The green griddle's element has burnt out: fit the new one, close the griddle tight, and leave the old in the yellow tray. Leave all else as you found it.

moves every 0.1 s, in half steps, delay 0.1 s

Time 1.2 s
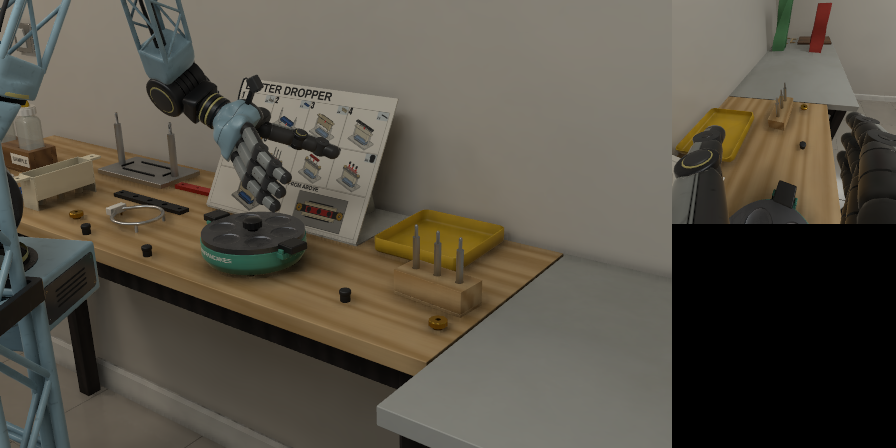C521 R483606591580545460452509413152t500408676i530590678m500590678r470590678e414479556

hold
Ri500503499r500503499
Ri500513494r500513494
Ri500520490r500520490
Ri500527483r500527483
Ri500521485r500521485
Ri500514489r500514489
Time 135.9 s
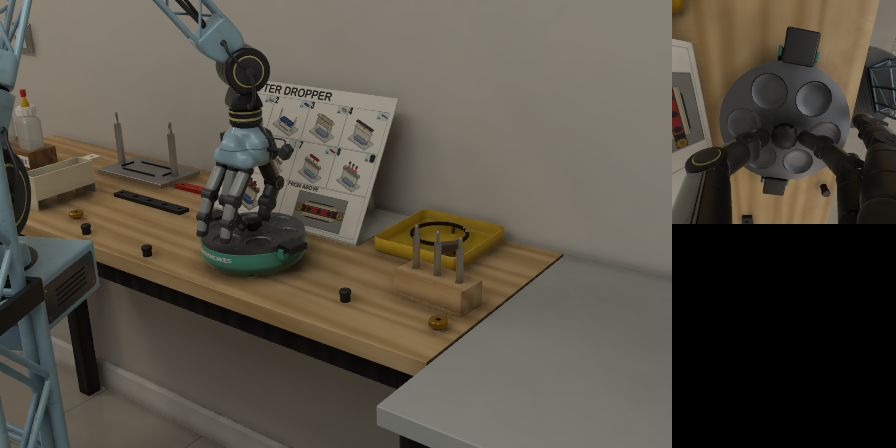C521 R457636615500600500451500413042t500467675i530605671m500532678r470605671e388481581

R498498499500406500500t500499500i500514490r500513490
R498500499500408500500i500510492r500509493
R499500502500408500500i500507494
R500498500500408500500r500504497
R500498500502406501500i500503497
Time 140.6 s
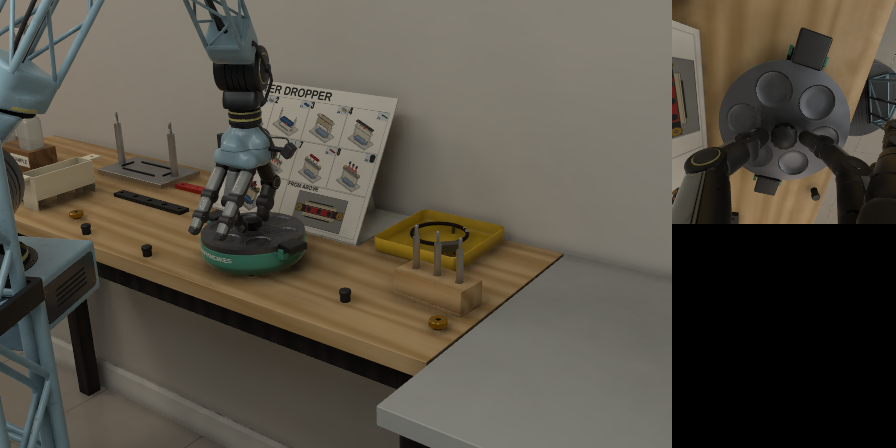C521 R457636616500600500446500416036t500469676i530625657m500529678r470625657e433484539

R500500500500502500500t500506499i500498502m500490497r500498501
R500500500500502500500t500514495i500493506m500475490r500496504
R498500499500502500500t500523489i500493506m500462480r500493506
R500498500500510500500t500525489i500492506m500461480r500492506
R500498500500544500500t500527488i500492506m500459479r500492506
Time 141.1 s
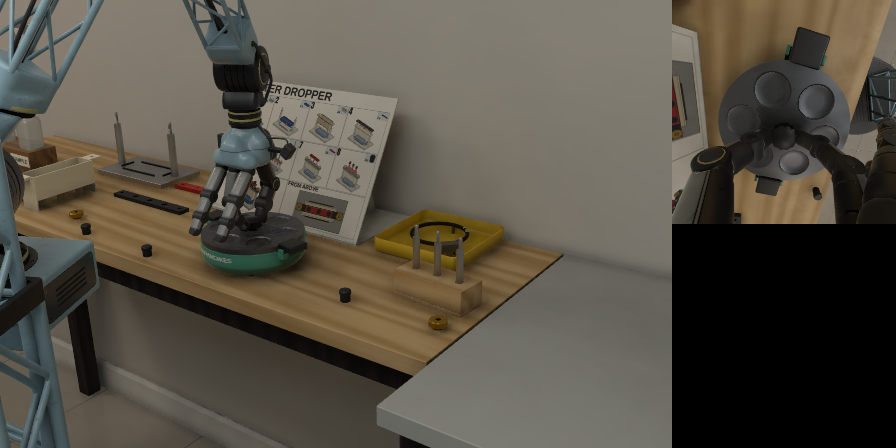C521 R457637616500600500443500418027t500474675i530619662m500524678r470620661e433484539

R500498500500580500500t500527489i500492506m500459480r500492506
R500498500500594500500i500492505r500492505
R500498500500596500500i500492505r500492505
R500498500500594500500i500492505r500492505
R500496500500594500500i500492505r500492505
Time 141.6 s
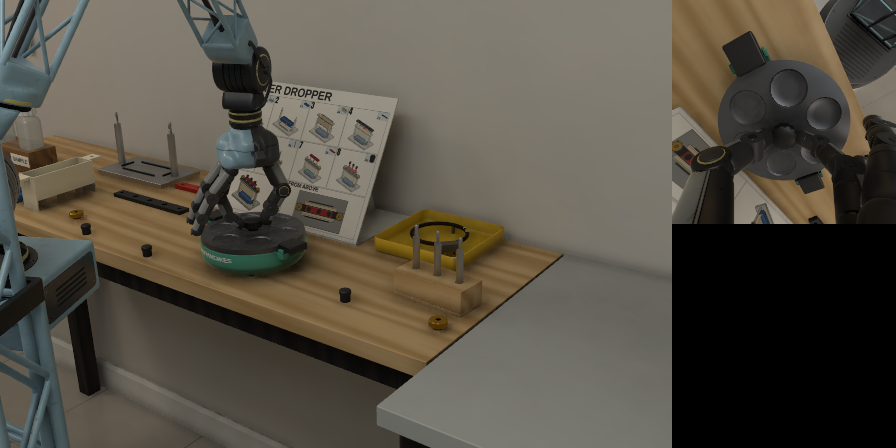C521 R457637616500600500401500490026t500474675i530605671m500524678r470606671e424481546

R500496500500594500500i500492504r500492504
R500498500498594499500
R500496500498594499500
R500496500500594500500i500496501r500496502
R500498500500594500500
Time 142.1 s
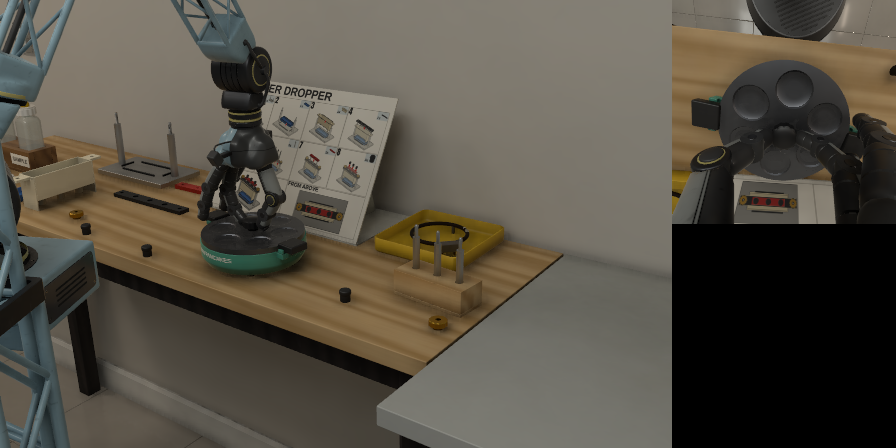C521 R457637616500600500431500572026t500474675i530596675m500524678r470597675e417479553

R500496500500594500500
R500496500500594500500
R500496500500594500500
R500496500498592499500
R500496500498592499500
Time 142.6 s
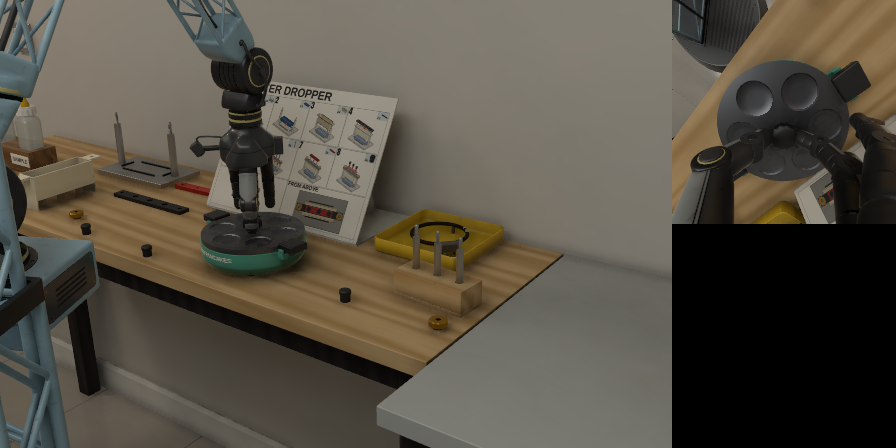C521 R457637615500600500505500600026t500474675i530594676m500524678r470594677e411478557

R500496500500594500500
R500496500500594500500
R500496500500594500500
R500496500500594500500e484500513
R500496500499594502500
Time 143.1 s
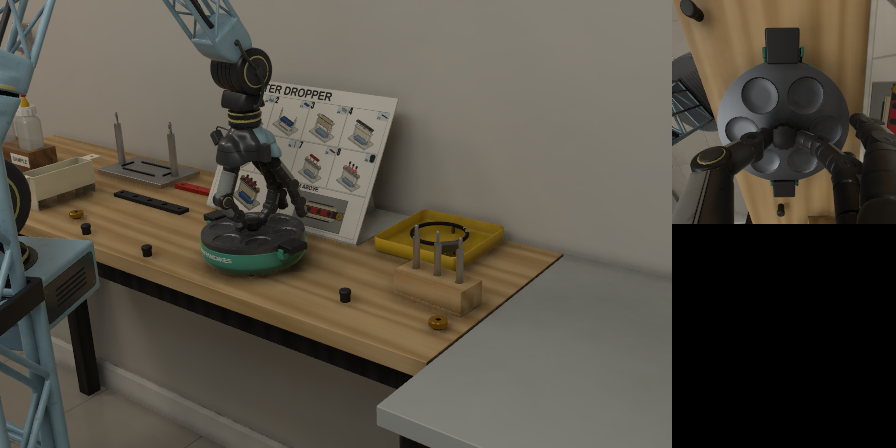C521 R457637615500600500582500558026t500474675i530594676m500524678r470594677e405478563

R500496500499594502500
R500496500500594500500
R500496500500594500500
R500496500500594500500
R500496500500594500500
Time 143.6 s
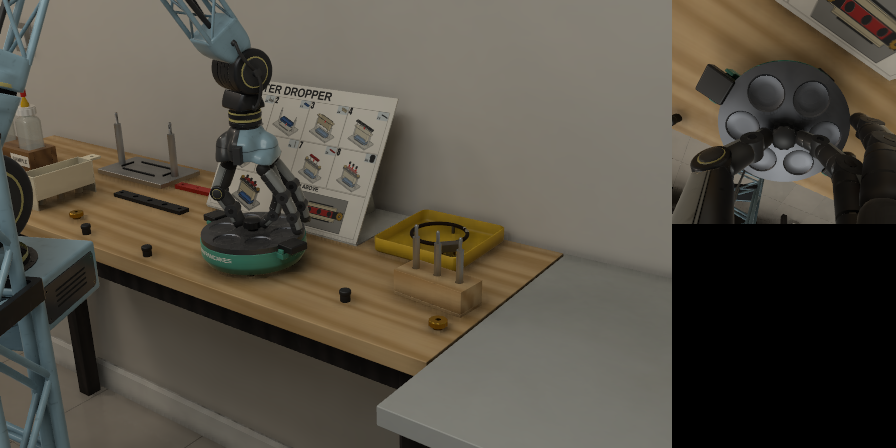C521 R457637615500600500596500471026t500474675i530594676m500524678r470594677e400478568

R500496500500594500500
R500496500499594502500
R500496500499592502500
R500496500500592500500
R500496500500594500500
